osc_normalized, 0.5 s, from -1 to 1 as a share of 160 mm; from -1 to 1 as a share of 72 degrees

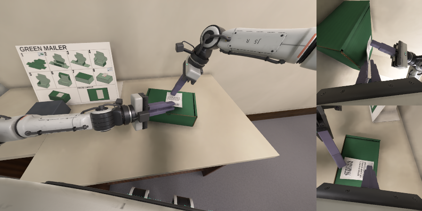R 552 -5 97, 1 38 -93, 100 -2 1, 0. L 454 3 106, 56 -79 -24, 39 -1 92, 10. Base. Camera 148 11 439, 66 10 -74, 15 -99 0

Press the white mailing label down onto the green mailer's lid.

[-0.123, -0.001, 0.075, 0.000, 0.000, 0.000, 0.99, 0.075, 0.609, 0.089, 0.001, 0.005, 0.002, 0.36, 0.000, 0.000, 0.000]
